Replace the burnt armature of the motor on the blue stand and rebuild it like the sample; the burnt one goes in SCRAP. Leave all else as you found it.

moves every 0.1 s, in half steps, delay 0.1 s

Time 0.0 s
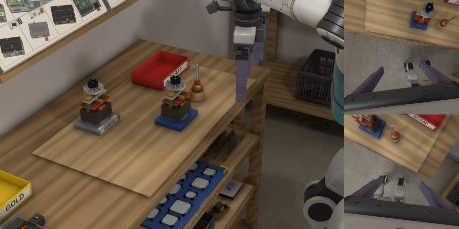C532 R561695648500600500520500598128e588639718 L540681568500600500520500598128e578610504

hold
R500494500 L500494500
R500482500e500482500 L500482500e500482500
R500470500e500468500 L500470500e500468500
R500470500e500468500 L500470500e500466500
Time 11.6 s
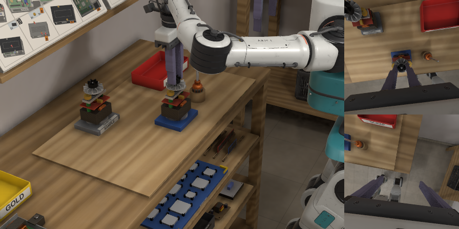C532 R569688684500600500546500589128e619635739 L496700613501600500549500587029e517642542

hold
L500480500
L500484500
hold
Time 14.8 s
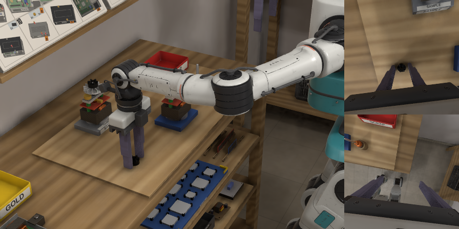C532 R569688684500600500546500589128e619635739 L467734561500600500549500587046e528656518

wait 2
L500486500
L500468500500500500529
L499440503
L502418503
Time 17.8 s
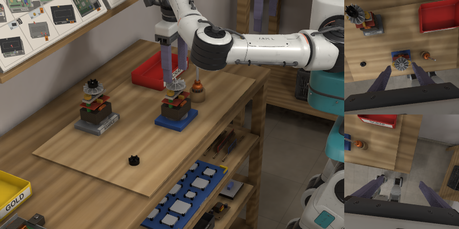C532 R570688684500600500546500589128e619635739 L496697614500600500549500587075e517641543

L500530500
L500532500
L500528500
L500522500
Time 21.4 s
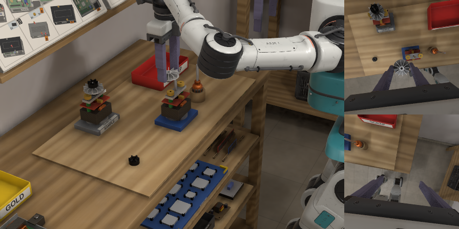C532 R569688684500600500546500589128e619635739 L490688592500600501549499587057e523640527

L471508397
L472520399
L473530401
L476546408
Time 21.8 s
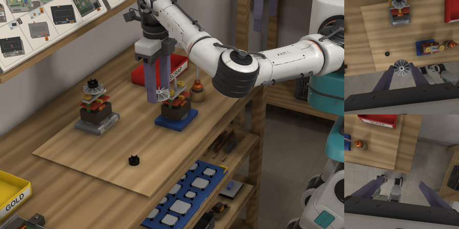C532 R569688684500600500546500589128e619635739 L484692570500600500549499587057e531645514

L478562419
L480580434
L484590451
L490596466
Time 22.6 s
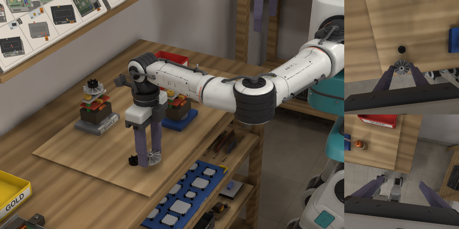C532 R569688684500600500546500589128e619635739 L479727551500600500549500587057e538653506

L499526503501500502518e498502501
L500512500
L500502500500500500500
hold
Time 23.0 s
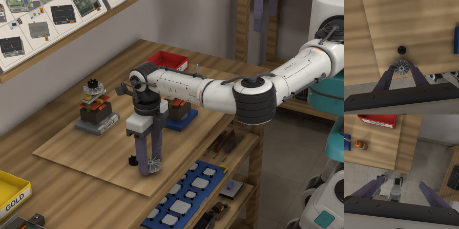C532 R569688684500600500546500589128e619635739 L479731551500600500549500587062e538653506

hold
hold
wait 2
L500486500
L500470500500506500460
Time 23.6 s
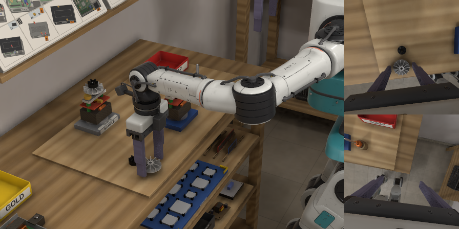C532 R569688684500600500546500589128e619635739 L479729551500600500549500587075e538653506

L500454500500528500460
L500440500500550500460
L501428502500570500461
L502424503500582500500
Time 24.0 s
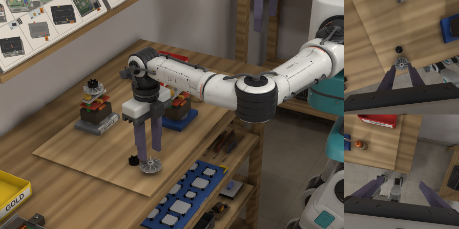C532 R569688684500600500546500589128e619635739 L479717552500600500577500564035e538651505

L501426509500586500500
L502432513499588498500
L504440521497588499500e487478516
L507448529500588500500
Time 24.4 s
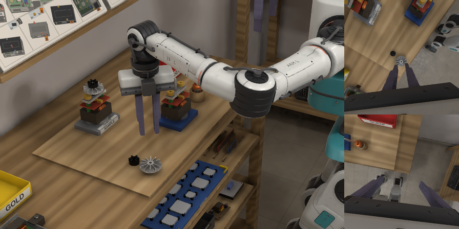C532 R569688684500600500546500589128e619635739 L479701555500600500600500503026e536648507

L509456535500588500500
L510464541500588500500
L512470552500588500500
L514478558500588500500
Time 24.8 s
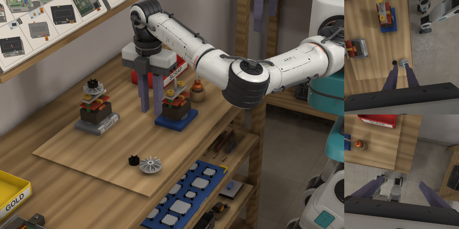C532 R569688684500600500546500589128e619635739 L482693564500600500580500439026e532645512

L515486567500588500500
L517494573500588500500e473486539
L519498576500588500500e474486541
L518498579500586500500e474492544
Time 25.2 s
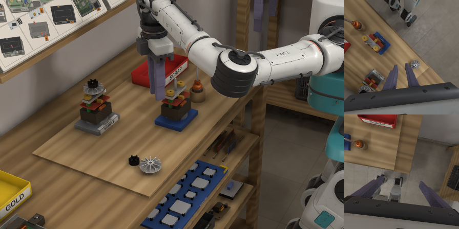C532 R569688684500600500546500589128e619635739 L486691580500600499523500403026e527643520

L518500579500586500500e473494549
L518502579502588499500e475492550
L518502579502586499500
L518500574500584500500
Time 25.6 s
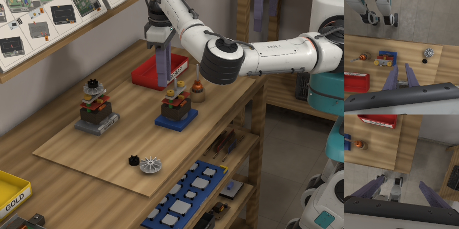C532 R569688684500600500546500589128e619635739 L490691597500600500458500409026e521641532

L514510558500574500500
L509520539502562499500
L505526518502540499500
L501524504501520502500
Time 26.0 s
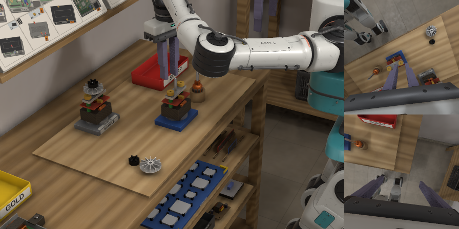C532 R569688684500600500546500589128e619635739 L492694607500600499422500438026e518643539

L499516498
hold
L500500500
hold
hold
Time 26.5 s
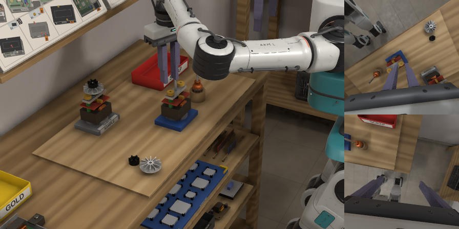C532 R569688684500600500546500589128e619635739 L492696607499600500420499440026e518644538

L500514500
L502530499502500499500
L503540501e502510492
L501544502
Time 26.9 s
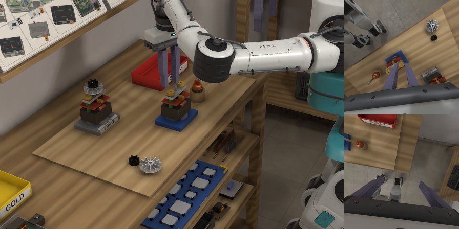C532 R569688684500600500546500589128e619635739 L492702607500600500420500440026e518646537

L501536502
L500528500
L500514500
hold
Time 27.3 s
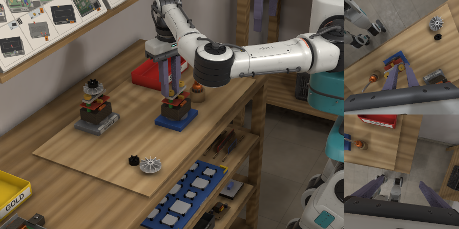C532 R569688684500600500546500589128e619635739 L492708607500600500420500440026e518648536

hold
L500500500500500500484
hold
hold
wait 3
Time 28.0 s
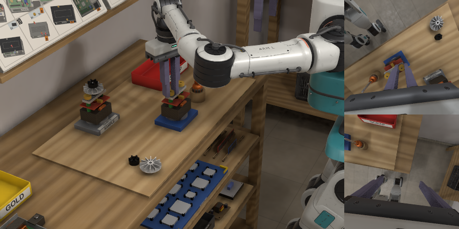C532 R569688684500600500546500589128e619635739 L492708607500600500420500440020e518648536

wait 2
L500500500500454500500
L500500500500408500500
L500500500500392500500e499494503
L500500500499390498500
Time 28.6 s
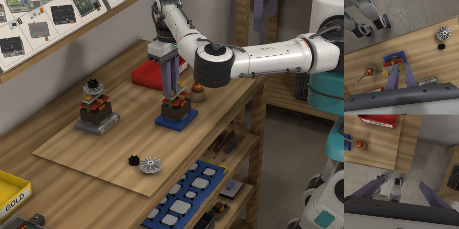C532 R569688684500600500546500589128e619635739 L492708607500600500454500411020e518648536

L500500500499390498500
L499500498500392500500
L499500498500392500500e499492503
L499500498500390500500
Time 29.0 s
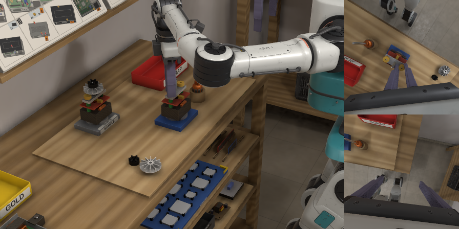C532 R569688684500600500546500589128e619635739 L493708607500600500535500406020e518648537

L499500498500390500500
L499500498500392500500
L499500498500392500500e499494503
L499500498500390500500
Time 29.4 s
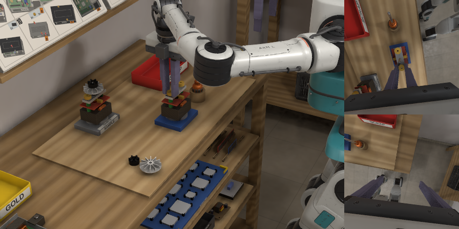C532 R569688684500600500546500589128e619635739 L492708607500600500593500463020e518647537

L499500498499390498500
L499500498499390498500e499494503
L499500498500392500500
L499500498500392500500
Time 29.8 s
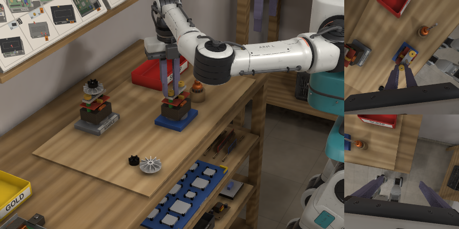C532 R569688684500600500546500589128e619635739 L492708607500600500590500544020e518646537

L500500500500390500500
L500500500500390500500e499494503
L500500500500392500500
L502500499500392500500
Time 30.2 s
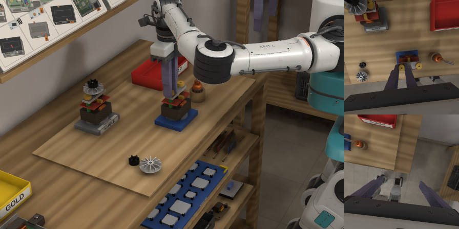C532 R569688684500600500546500589128e619635739 L492708607500600500527500596020e519646537

L500500500500390500500e502492499
L500500500500390500500
L500500500500392500500
L500500500500392500500
